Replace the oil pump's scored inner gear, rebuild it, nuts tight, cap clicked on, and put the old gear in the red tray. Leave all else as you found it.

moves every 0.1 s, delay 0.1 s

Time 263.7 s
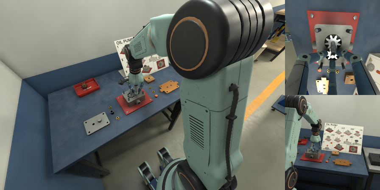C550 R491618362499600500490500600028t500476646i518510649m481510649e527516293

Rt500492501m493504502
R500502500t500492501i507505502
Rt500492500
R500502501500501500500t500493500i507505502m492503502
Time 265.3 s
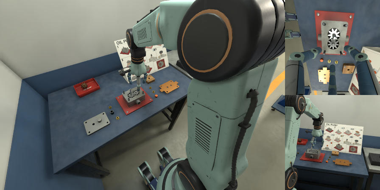C550 R496603363499600500487499599071t500459647i539523653m462522652e530514288

R550506518500491500500i508504500m492504500
R550509518500491499500i508505499m492505499
R549512518500491499500i508505499m492505499
R548515519500491499500i508505499m492505499
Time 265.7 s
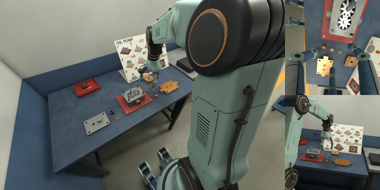C550 R516605371499600500473500596086t500459647i549528653m452527652e533514291

R547519518501491499500i508504499m492505499
R546523517501491499500i508504498m492505498
R545527516500491499500i508504498m492504498
R541528515500491499500i507504498m492504498
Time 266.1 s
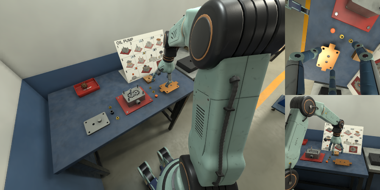C550 R535611378499600500461500592099t500459647i558533652m444533651e537517299

R532526511501491499500i506504498m492504498
R521521507501492499500i504503498m493505497
R511514504501493499500i503502498m493505497
R506509503500495499500i504502498m493504497
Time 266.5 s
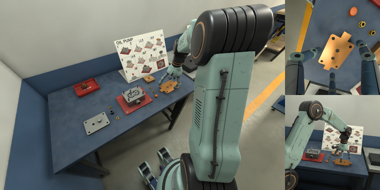C550 R551624384499600499448500585114t500459647i567538649m433538648e542522308

R503505501t500501499i505503498m495503498
Rt500502499i505503498
R500500500t500502499i504502498
Rt500502499
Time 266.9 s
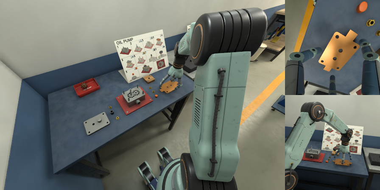C550 R553626384500600499444501583123t500461646i572542647m426543645e542523309

Ri502501499
Ri501501499
Rt500501499
hold
Rt500499500
R499503501501499500500t500499501
R499507501
R500511500
